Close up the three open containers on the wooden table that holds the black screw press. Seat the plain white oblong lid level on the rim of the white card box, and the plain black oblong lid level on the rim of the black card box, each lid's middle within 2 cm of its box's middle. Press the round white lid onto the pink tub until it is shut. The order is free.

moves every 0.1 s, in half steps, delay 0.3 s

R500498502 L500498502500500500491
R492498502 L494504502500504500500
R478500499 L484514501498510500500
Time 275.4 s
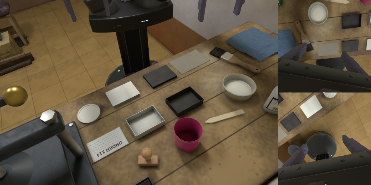C550 R445587414500600500401500483110e419506494 L554590401500600500401500483110e537517484

R454500495 L466530500496522502500
R426498490 L446550499494536504500
R403498486 L430566498494548504500
R389500483e462506496 L418576497492556504500
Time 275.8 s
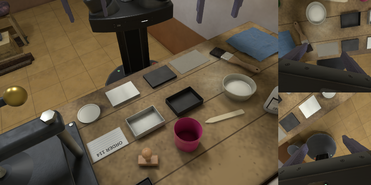C550 R440587413500600500401500483110e416506493 L550594401499600499400499492101e537517485

R381500483e482504497 L412584497490560503500
R381498483e496502492 L414584497490562503500
R395498486e495502486 L414584497492562504500
R415498489e501502484 L414586497492560504500
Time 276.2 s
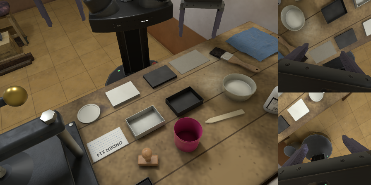C550 R417587409501600500402501483110e407508492 L533611400495600495405497532101e535517484

R440498492e507502484 L416586499492558506500
R468498496e507502490 L422582499492554506500
R488498499 L438578498492544504500
L456574499494532504500
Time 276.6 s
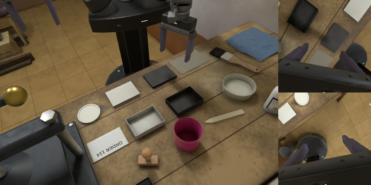C550 R397587406501600500401501483110e407508489 L514630399489599492430498572101e533521477

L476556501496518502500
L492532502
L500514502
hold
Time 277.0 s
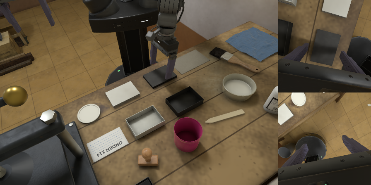C550 R395587405500600500401500483110e407508488 L503646398485599492451500587101e531527469

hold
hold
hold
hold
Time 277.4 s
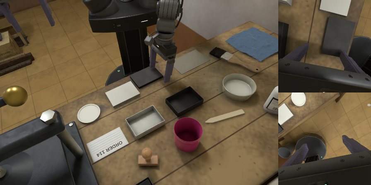C550 R396587405500600500401500483110e407508488 L503648398485599491451500587101e531528468

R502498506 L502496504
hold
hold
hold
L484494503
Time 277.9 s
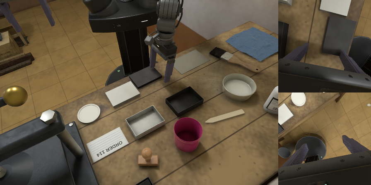C550 R396587405500600500401500483110e407508489 L503648398485599491451500587101e531527468

L464490504
L442486506500498500500
L430486506
L446504505500498502500
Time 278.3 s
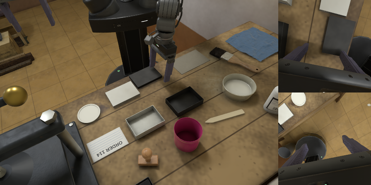C550 R396587405500600500401500483110e407508489 L501647399485599491451500587101e529527468

L470524504
L488534501
L498532502500500500500
L502518502
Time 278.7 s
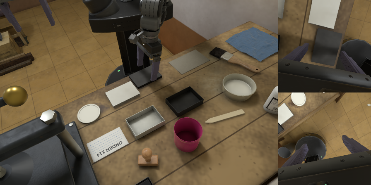C550 R395587405500600500401500483110e407508489 L488647400485598491450500586101e523528467

hold
hold
L502498502500500500480
hold
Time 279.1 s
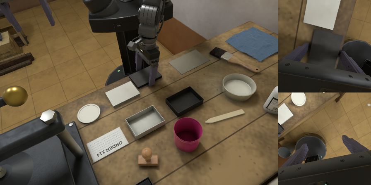C550 R396587405500600500401500483110e407508489 L487653400485599492450500586101e522530464

hold
hold
hold
hold
L500498500
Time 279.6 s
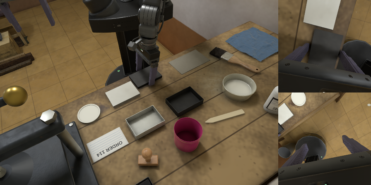C550 R396587405500600500401500483110e407508489 L488653400485599492450500586088e522530464

L500488500
L502476500
L508460496
L513448489
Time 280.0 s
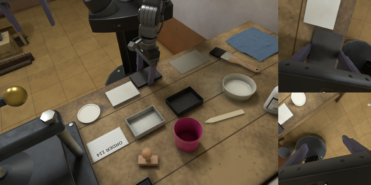C550 R396587405500600500401500483110e407508489 L487652399485599492450500586084e522530465

L515454485
L515470487
L510484493
hold
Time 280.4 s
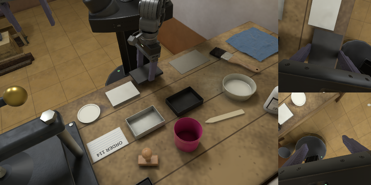C550 R396587405500600500401500483110e407508489 L489643397485598491450500586084e525527468

hold
hold
L513500489498500500500
L530500474496500500500
L553502451496500502500
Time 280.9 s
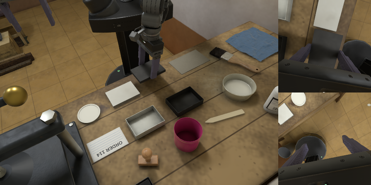C550 R396587405500600500401500483110e407508489 L491641396485599492450500586084e525526468

L574502432494500502500
L585504421492500500500
L587502419490502499500
L585502421490502501500
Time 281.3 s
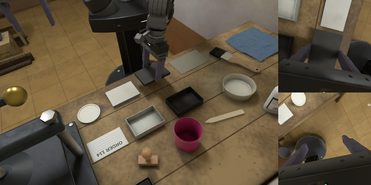C550 R396587405500600500401500483110e407508489 L499641387484598489450502586084e530531464

L576504428492500502500
L555508449494500500500
L532512470
L513512485496500500500
